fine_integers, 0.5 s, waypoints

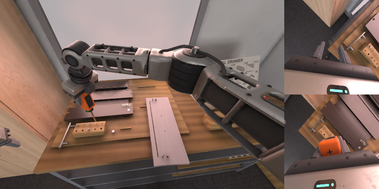R 475 200 230, 19 31 -93, 87 -50 0, 42. L 332 452 144, 29 18 -94, 54 -84 0, 44. Base. Camera 124 -8 540, 75 -8 -66, -10 -99 0
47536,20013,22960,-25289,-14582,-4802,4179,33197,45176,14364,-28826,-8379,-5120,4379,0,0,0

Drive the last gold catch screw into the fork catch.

47378,20197,21890,-25302,-14558,-4812,3178,33181,45141,14400,-28825,-8379,-5124,4379,1,7,1
